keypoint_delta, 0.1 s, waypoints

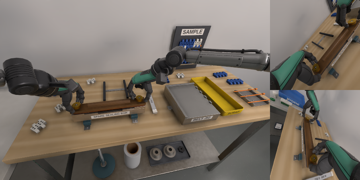R 28 348 380, 0 100 0, -92 0 38, 38, tips 15 20 124, 23 73 125, 7 74 126, -10 41 65, -22 40 59. L -217 349 331, 0 100 0, -14 0 -99, 38, tips 15 -20 124, 23 -73 125, 6 -73 125, -10 -41 64, -22 -40 58. Base. Head -12 31. Camera 1297, 2 63 78, 100 -3 0

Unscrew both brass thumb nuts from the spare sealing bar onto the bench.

R500500501486501473514501526t501500500i500499500m500500500r500500500l501499501 L498500501472501508529500494t500500500i500500500m500500500r500500502l500500501 B500500500 E502501
